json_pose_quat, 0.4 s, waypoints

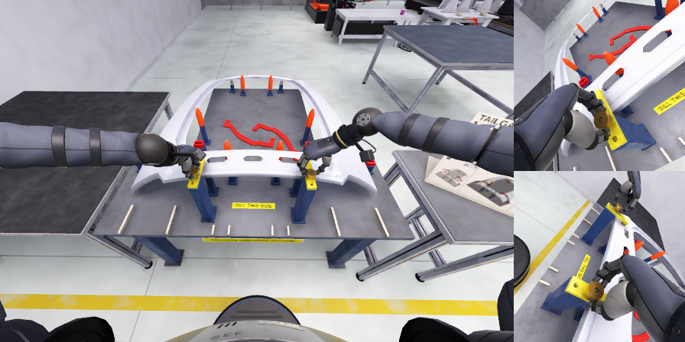R 532 -183 291, -1 0 -100, 9 100 -1, 25, tips 13 26 124, 24 67 125, 6 64 124, -10 40 59, -21 40 53. L 533 217 291, -1 1 -100, -100 7 1, 25, tips 15 -25 124, 24 -66 125, 5 -65 125, -9 -41 57, -21 -39 52. Base. Head 0 50. Camera 128 1 778, 64 0 -77, 0 -100 0
{"right": {"position": [0.532, -0.183, 0.291], "rotation": [0.004, -0.045, -0.999, 0.002], "gripper": 0.025, "thumb": [0.013, 0.026, 0.124], "index": [0.024, 0.067, 0.125], "middle": [0.006, 0.064, 0.124], "ring": [-0.010, 0.040, 0.059], "little": [-0.021, 0.040, 0.053]}, "left": {"position": [0.533, 0.217, 0.291], "rotation": [0.003, 0.680, -0.733, -0.007], "gripper": 0.025, "thumb": [0.015, -0.025, 0.124], "index": [0.024, -0.066, 0.125], "middle": [0.005, -0.065, 0.125], "ring": [-0.009, -0.041, 0.057], "little": [-0.021, -0.039, 0.052]}, "base": [0.000, 0.000, 0.000], "head": [0.001, 0.874]}

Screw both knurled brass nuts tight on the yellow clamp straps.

{"right": {"position": [0.529, -0.182, 0.291], "rotation": [0.002, -0.288, -0.958, -0.001], "gripper": 0.010, "thumb": [0.020, 0.048, 0.117], "index": [0.022, 0.057, 0.122], "middle": [0.006, 0.057, 0.122], "ring": [-0.010, 0.042, 0.056], "little": [-0.021, 0.041, 0.052]}, "left": {"position": [0.531, 0.216, 0.291], "rotation": [0.004, 0.481, -0.877, -0.002], "gripper": 0.011, "thumb": [0.017, -0.046, 0.118], "index": [0.022, -0.054, 0.122], "middle": [0.006, -0.057, 0.121], "ring": [-0.010, -0.043, 0.056], "little": [-0.021, -0.040, 0.051]}}
